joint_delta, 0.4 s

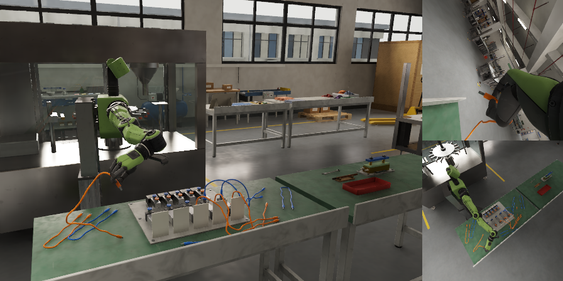R joints 25 84 21 -84 49, 28 -867 1187, -62 4 -79, -49 -80 35, 0, tips 19 37 105, 19 57 107, 7 45 63, -10 43 56. Torso joints 781. Base. Camera 37 -2046 1629, 28 93 -24, 96 -28 1

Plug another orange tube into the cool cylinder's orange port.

R621551500470275500t503526480i506475480m500500500r500500500 B500500500
